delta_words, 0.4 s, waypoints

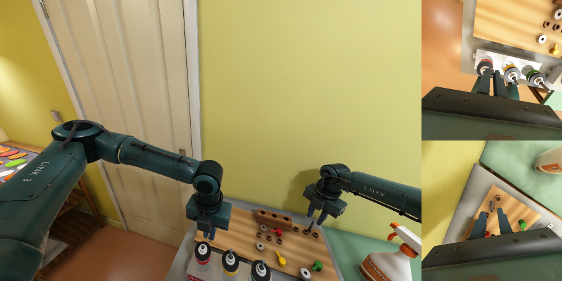R 401 495 365, 0 100 -1, 44 -1 -90, 25. L -4 416 257, 1 100 2, 95 0 -31, 9. Base. Camera 588, 0 42 91, 100 0 0

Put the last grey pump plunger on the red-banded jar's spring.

R right 0 L left 20 down 4 near 10 tipaway 0 close 2 B500500500
